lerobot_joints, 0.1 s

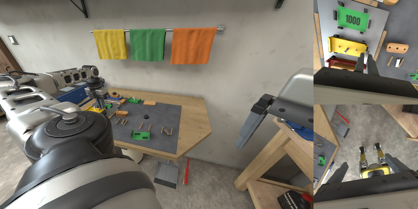R joints 120 10 -78 103 -57 98 -81, 278 29 281, 0 0 -100, 0 -100 0, 110. L joints 83 120 -89 75 95 -86 -4, 111 706 78, 0 0 -100, 66 -76 0, 11. Torso joints 416. Base. Head 56 32. Camera 90 74 430, 47 70 -54, 83 -56 0
{"right_j1.pos": 119.7, "right_j2.pos": 9.9, "right_j3.pos": -78.4, "right_j4.pos": 103.5, "right_j5.pos": -57.3, "right_j6.pos": 97.9, "right_j7.pos": -81.1, "right_grip.pos": 100, "left_j1.pos": 82.7, "left_j2.pos": 119.9, "left_j3.pos": -89.0, "left_j4.pos": 75.4, "left_j5.pos": 94.9, "left_j6.pos": -85.9, "left_j7.pos": -3.7, "left_grip.pos": 10, "t1.pos": 415.6, "forward.pos": 0.0, "left.pos": 0.0, "turn_left.pos": 0.0, "pan.pos": 56.0, "tilt.pos": 32.4}

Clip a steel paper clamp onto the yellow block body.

{"right_j1.pos": 119.8, "right_j2.pos": 9.9, "right_j3.pos": -78.4, "right_j4.pos": 103.5, "right_j5.pos": -57.3, "right_j6.pos": 97.9, "right_j7.pos": -81.1, "right_grip.pos": 100, "left_j1.pos": 82.9, "left_j2.pos": 119.9, "left_j3.pos": -89.8, "left_j4.pos": 75.3, "left_j5.pos": 94.8, "left_j6.pos": -85.2, "left_j7.pos": -3.9, "left_grip.pos": 0, "t1.pos": 415.6, "forward.pos": 0.0, "left.pos": 0.0, "turn_left.pos": 0.0, "pan.pos": 55.9, "tilt.pos": 32.4}
